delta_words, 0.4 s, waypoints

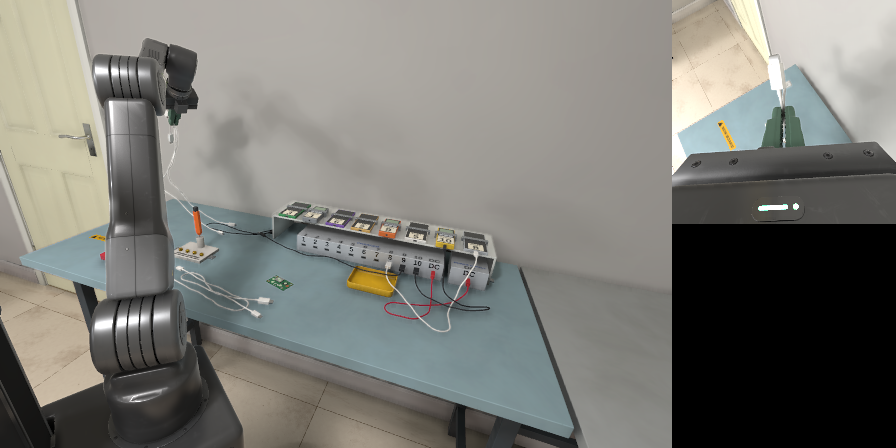R -529 139 1107, -44 76 47, 73 0 69, 3. Base. Camera 505, 2 40 92, 100 -5 0

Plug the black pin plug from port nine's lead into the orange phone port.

R right 0 tipaway 0 close 3 B500500500
